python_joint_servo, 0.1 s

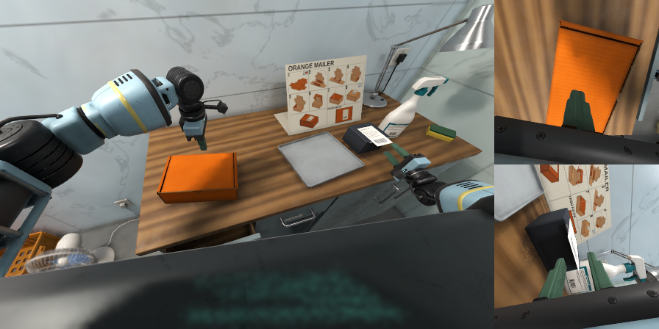R joints 49 73 -84 58 -105 -48 110, 503 -671 88, 100 -1 0, 0 -1 100, 35. L joints 95 17 -83 74 84 -93 -38, 534 82 180, 0 -1 -100, -100 8 0, 0. Torso joints 507. Base. Head -8 50. Camera 104 -11 574, 64 -9 -77, -14 -99 0
right.servo_j([0.853, 1.267, -1.471, 1.006, -1.831, -0.839, 1.924])
right.gripper.move(0.035)
left.servo_j([1.659, 0.304, -1.447, 1.298, 1.467, -1.631, -0.667])
left.gripper.move(0.000)
torso.move(0.507)
base.move(0.000, 0.000, 0.000)
head.move(-0.139, 0.872)

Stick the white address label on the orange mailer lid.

right.servo_j([0.898, 1.192, -1.476, 0.895, -1.886, -0.814, 1.983])
right.gripper.move(0.030)
left.servo_j([1.659, 0.302, -1.447, 1.293, 1.467, -1.630, -0.670])
